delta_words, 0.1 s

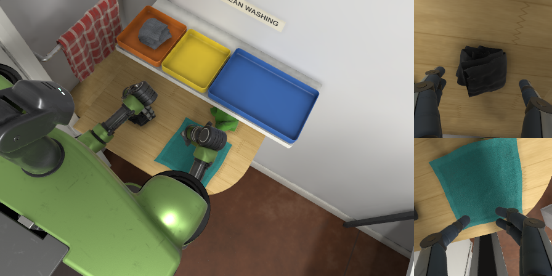R 70 1136 404, 0 100 0, 74 0 -67, 45, tips 0 -32 146, 12 30 147, -12 30 147. L -178 1210 603, 4 100 7, -88 0 48, 126, tips 0 75 145, 12 -74 147, -12 -74 146. Base. Camera 1284, 11 93 36, 99 -11 0

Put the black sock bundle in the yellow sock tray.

R right 0t500500500i500500500m500500500 L down 26 away 1 tipnear 2 ccw 1 tipleft 1i500500500m500501500 B500500500
